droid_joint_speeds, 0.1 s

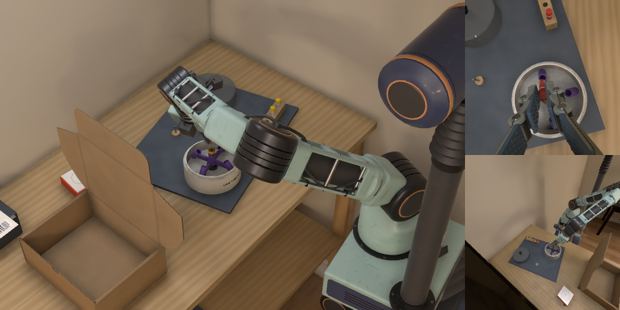R joints -60 53 -76 104 30 57 65, 508 -45 128, 2 -44 -90, -100 -6 0, 12. Torso joints 293. Base. Camera -252 1063 1418, 38 -60 -71, -85 -53 -1

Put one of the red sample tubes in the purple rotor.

[0.02, 0.01, 0.03, 0.04, 0.02, -0.06, -0.02, 0.94, -0.001, 0.000, 0.000, 0.00]
